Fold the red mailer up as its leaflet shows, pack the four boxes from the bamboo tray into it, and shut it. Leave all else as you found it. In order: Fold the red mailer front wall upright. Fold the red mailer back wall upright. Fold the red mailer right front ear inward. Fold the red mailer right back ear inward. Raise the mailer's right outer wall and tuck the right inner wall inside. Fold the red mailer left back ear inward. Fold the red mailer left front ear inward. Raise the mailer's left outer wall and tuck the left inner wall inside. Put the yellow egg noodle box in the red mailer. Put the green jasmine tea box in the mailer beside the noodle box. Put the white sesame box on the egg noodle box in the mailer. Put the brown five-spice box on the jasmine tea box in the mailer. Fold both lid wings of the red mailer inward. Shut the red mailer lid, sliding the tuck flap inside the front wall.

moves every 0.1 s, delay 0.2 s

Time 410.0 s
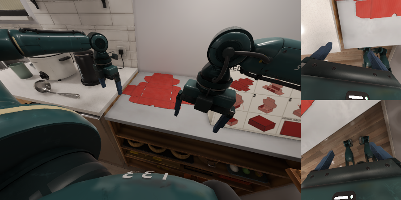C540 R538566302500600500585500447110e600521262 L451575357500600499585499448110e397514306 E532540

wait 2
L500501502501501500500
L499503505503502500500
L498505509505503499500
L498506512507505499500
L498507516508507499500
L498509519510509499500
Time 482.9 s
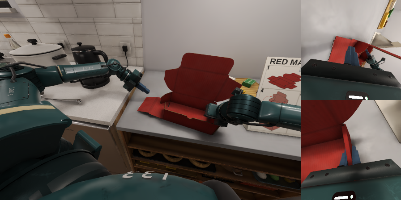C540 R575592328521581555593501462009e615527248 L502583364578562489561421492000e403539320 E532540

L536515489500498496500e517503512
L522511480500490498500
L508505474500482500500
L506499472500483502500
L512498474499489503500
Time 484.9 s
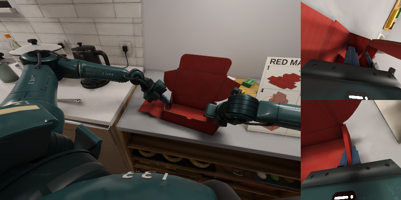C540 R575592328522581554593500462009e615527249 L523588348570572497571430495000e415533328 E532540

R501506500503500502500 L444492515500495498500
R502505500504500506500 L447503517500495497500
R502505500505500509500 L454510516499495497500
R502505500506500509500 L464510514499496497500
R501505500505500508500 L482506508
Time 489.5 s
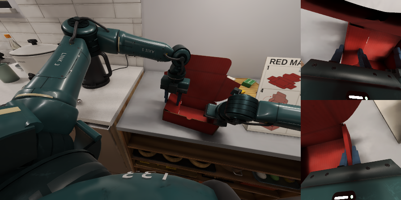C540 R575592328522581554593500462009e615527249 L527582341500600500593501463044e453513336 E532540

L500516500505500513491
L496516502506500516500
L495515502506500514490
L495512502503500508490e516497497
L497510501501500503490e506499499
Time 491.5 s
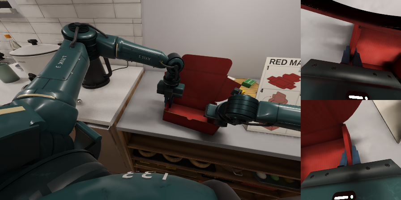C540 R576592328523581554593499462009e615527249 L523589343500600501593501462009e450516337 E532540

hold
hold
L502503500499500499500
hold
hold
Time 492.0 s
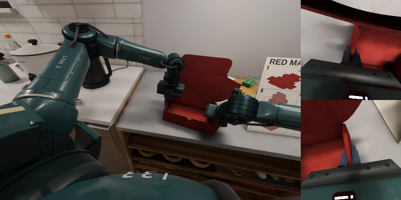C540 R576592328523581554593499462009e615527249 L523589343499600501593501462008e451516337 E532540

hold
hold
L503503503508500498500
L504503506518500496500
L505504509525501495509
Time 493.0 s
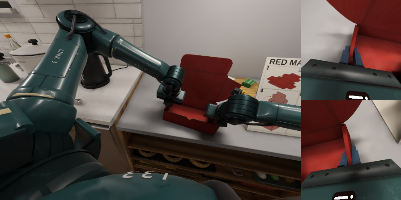C540 R576592328523581554592499461009e615527249 L524589347507589545592512462014e452509335 E532540

L502513504509501500500e511514506
L501518502503500501509e507518507
L501520501
L502519501500500501509
hold
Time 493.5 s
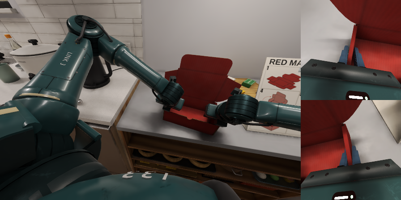C540 R576592328523581554592499462009e615527249 L525591349511578561591516462018e456512336 E532540

L502516502502499501509
hold
hold
L502514503504499500500
hold
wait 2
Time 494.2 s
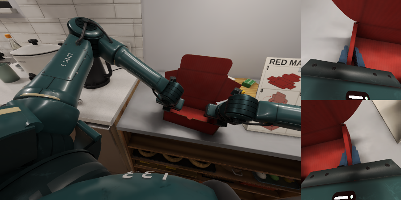C540 R576592329523581554592499462009e615527249 L525592349511580559591516462019e456513336 E532540

hold
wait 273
L501514503504499501490
L501514503503499500500
L502511502501499496500
L503509501499500493484
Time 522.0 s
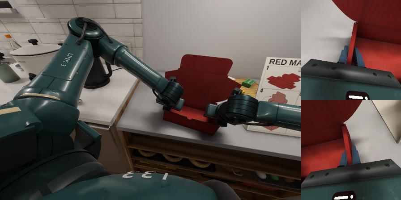C540 R576592328523581554592499461009e615527249 L525592349511580560591516462018e456513336 E532540

L503506500499500491500
L503504500499500493519
L502504500501500496500
L501504501
hold
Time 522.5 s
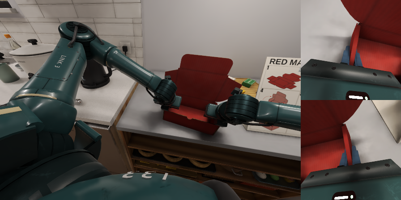C540 R576592328523581554592499461009e615527249 L525592348522581554593501462012e448515336 E532540

L500502500
L497486495
L494468489501500500500
L485453485499501501500e476475486
L476450482496503503507e464476482
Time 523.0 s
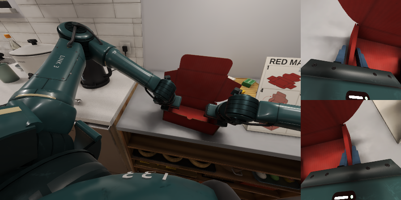C540 R575592328523581554593499462009e615527249 L525590347523581554592500462030e447514336 E532540

L466453482493505504500e452486479
L458456482491506505509
L455456481490507505500
L455457481490507506504
L458460482490506506500
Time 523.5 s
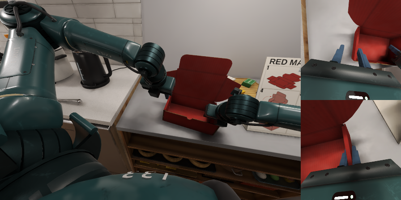C540 R575592328522581554593499463009e615527249 L509563336522587544589500455042e420507324 E532540

L464466485491505505500
L477480491494504503500
L491493497
L499500500499500501500
hold
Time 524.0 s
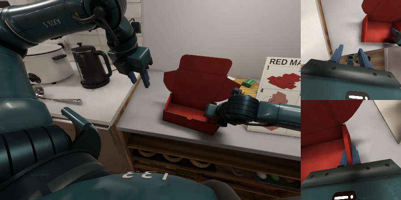C540 R576592328522581555593499463009e615527249 L492547329519594530585500447046e408512317 E532540

hold
R498504502501499500500
R494502504501498500500
R488502508502495500500
R484502511502493500500
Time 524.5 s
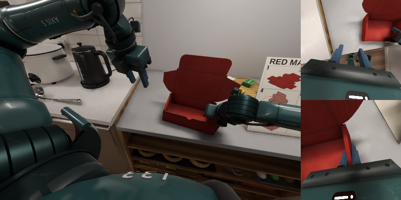C540 R575592329522581555593500463009e615527249 L492547328518594529585500447046e408512317 E532540

R479502514501491500500
R473502517501490500500
R469502519502489500500
R467502520502488500500
R466502521501487500500
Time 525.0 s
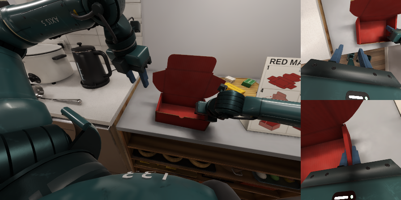C540 R564592335514581557597499477009e611527254 L492547328518594529585500447046e408512317 E532540

R465502521501487500500
R466502519502488501500
R469502517502489501500
R473502515502490500500
R477502513501492500500
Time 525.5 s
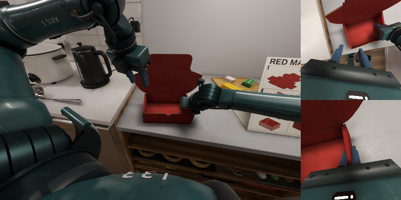C540 R546592346500581559600500501009e599530265 L492547328518594529585500447046e408512317 E532540

R483503510501495501500
R489504506501497501500
R495504503
hold
hold
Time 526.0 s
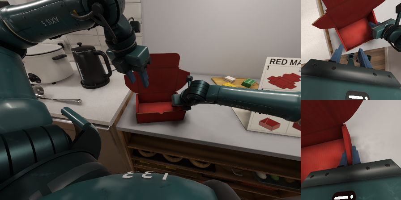C540 R539592350495581559600499509009e595531268 L492547328518594529585500447046e408512317 E532540

R499504501502499501521
hold
hold
R500505501501500500500
hold
hold
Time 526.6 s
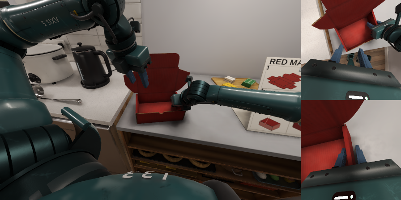C540 R538592350494580559599500510030e595531268 L492547328518594529585500447046e408512317 E532540

R500494498
R501476492
R508461482500502501503
R518457470496506501500
R530466461492510502505e524472472
R540478454489514504500e529478465
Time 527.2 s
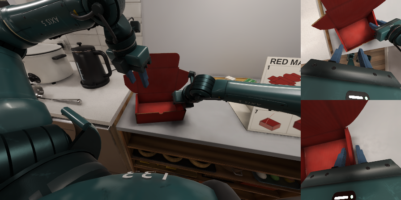C540 R539583346494581559600500509032e598526265 L492547328518594529585500447046e408512317 E532540

R546486450487516504504
R549488448486517504500
R549488448486517504505
R548489448486517504500
R549489447486518504505
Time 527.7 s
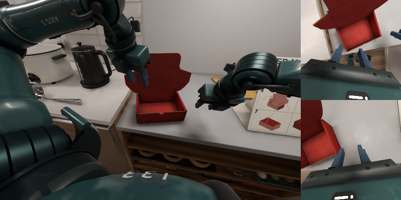C540 R559571322502590543599506484041e612515247 L492547328518594529585500447046e408512317 E532540

R549489447486518505500e520498452
R548489448486517505504e516499452
R548488448486517504500e513502453
R548489449486517504505e510506456
R546489451486516504500e508508459
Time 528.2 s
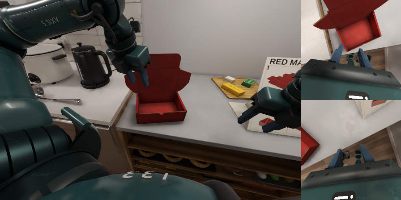C540 R584565295504598520588506454055e624515223 L492547328518594529585500447046e408512317 E532540

R535492462489512503500e504505470
R517496481e502503485
R505499495498502500500
hold
hold
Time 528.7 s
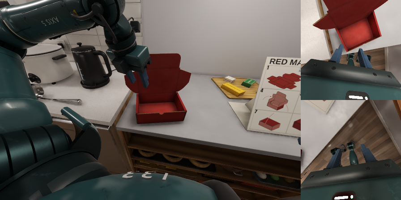C540 R603561275500600501575500434060e628517205 L492547328518594529585500447046e408512317 E532540

R500500500
hold
hold
R500500499
hold
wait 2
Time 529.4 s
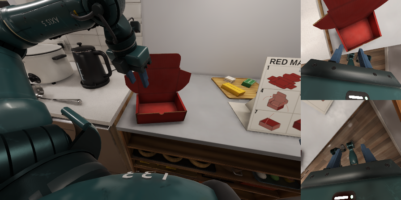C540 R603561274500600500575500434060e628518205 L492547328518594529585500447046e408512317 E532540

E492501
E470502
E438504
E404507
E377509
E362510
E362509
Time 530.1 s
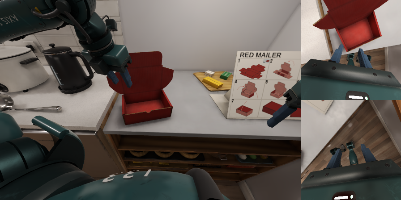C541 R592560294500600500587500450060e630517231 L472547324512594532594500465046e392511297 E520541

E377508
E405507
E442504
hold
hold
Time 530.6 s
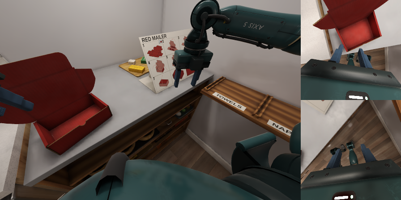C543 R532559336500600500599500515060e601516311 L419546285489594532595500532046e374510214 E482544

hold
hold
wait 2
R500499500
R500496500 L500497500e501495498
R500491500e500491500 L500491500e501489498
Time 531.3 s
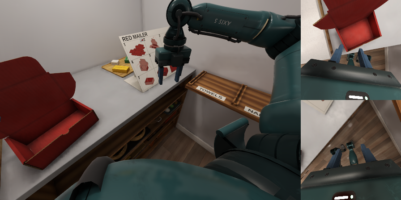C544 R521559339500600500597500525060e592516320 L414546277486594531591500541046e376510201 E476544

R500486500e500485500 L500485500e501484499
R500481500e500480500 L500480500e500481500
R500476500e499478500 L500476500e500478501
R500472500e499476500 L500472500e501476501
R500475500e499478500 L500476500e501477500
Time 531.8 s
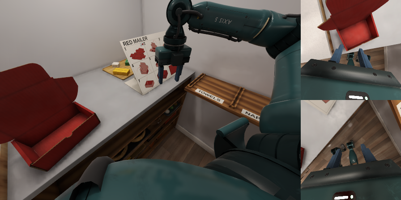C544 R521558339500600500597500525060e592517320 L414545277486594531591500541046e377511201 E476544

R500480500e500480500 L500480500e500479500
R500480500e500479500 L500480500e500479500
R500480500e500479500 L500479500e500479500
R500479500e500479500 L500479500e500479500
R500479500e500479500 L500479500e500479500
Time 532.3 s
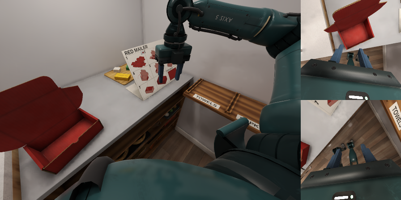C544 R521557339500600500597500525060e592516320 L414544277486594531591500541046e377510201 E476544

R500480500e500479500 L500480500e500480500
R500481500e500480500 L500480500e500480500
R500481500e500480500 L500481500e500480500
R500479500e500479500 L500479500e500479500
R500479500e500479500 L500479500e500479500
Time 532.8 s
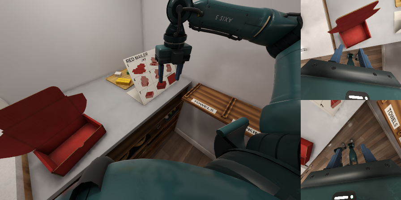C544 R521557339500600500597500525060e592516320 L414543277486594531591500541046e377510201 E476544

R500479500e500480500 L500480500e500480500
R500481500e500481500 L500481500e500481500
R500482500e500481500 L500482500e500481500
R500486500e501482500 L500486500e499482500
R500491500e501487500 L500492500e499487500
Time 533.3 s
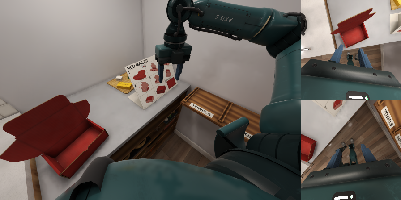C544 R521557339500600500597500525060e592516320 L414543277486594531591500541046e377510201 E476544

hold
R500500500
hold
hold
hold
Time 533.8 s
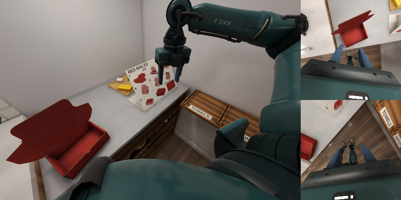C544 R521559339500600500597500525060e592516320 L414546277486594531591500541046e376510201 E476544

L500499500 B500499501
B500497506
B499494514
B499490523
B499486532
B499482539
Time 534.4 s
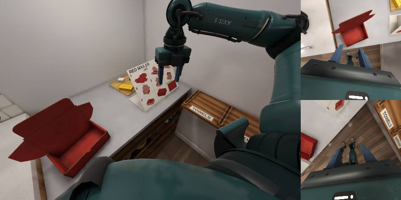C544 R521559339500600500597500525060e592516319 L414545277486594531591500541046e376509202 E476544

B499479546
B499476554
B499473561
B498470567
B498468571
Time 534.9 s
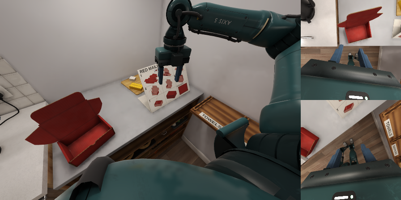C544 R521559339500600500597500525060e593516318 L414545277486594531591500541046e375510203 E476544

B499466576
B499464579
B499463582
B499462583
B499462586
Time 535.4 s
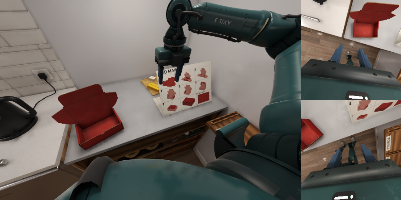C544 R521559339500600500597500525060e593516317 L414545277486594531591500541046e374510204 E476544

B499462585
B499462585
B499463582
B499464580
B499466576
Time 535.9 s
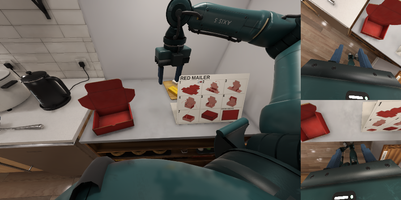C544 R521559339500600500597500525060e593516317 L414545277486594531591500541046e374510204 E476544

B499468573
B499470567
B499472561
B499475555
B499478549
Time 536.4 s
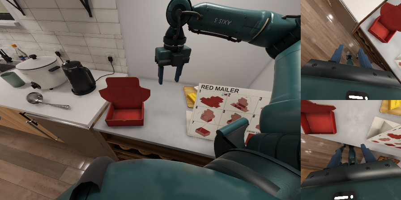C544 R521559339500600500597500525060e593516318 L414545277486594531591500541046e375510203 E476544

B499482541
B499485533
B499489525
B499493517
B499497509
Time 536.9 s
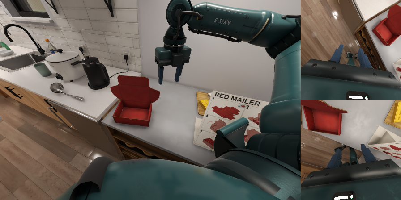C544 R521559339500600500597500525060e592516319 L414545277486594531591500541046e376510202 E476544

hold
hold
hold
R516507510501518499504
R533513520502536498508
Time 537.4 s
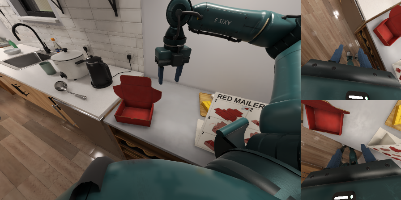C544 R521559339500600500597500525060e592516320 L414545277486594531591500541046e377509201 E476544

R541517525502544498500
R542517525503544498504
R541517525503545498500e520510486
R541517525503546498504
R541517525503546498500
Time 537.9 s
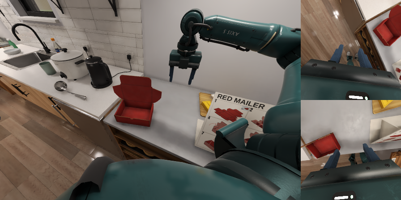C544 R538566349504600502592497461073e601522316 L414545277486594531591500541046e376509201 E476544

R541518524502545498503
R541518523502545498500
R541520522502545497503
R541524520502545497500
R541527517502545497500
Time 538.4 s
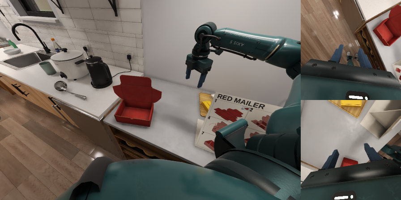C544 R560576362509600500532497405083e608527310 L414545277486594531591500541046e376509201 E476544

R541530514501545498500e505505495
R542534511500546498500
R541537507499545498500
R541542504499545497500
R541544503499545497500
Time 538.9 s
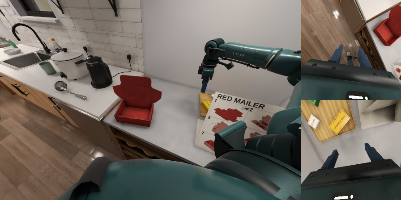C544 R582592370511599492451498413083e611531308 L414545277486594531591500541046e376509201 E476544

R541543502498545498500
R537539501498541498500
R531534501499535498500
R518521501500521499500
hold
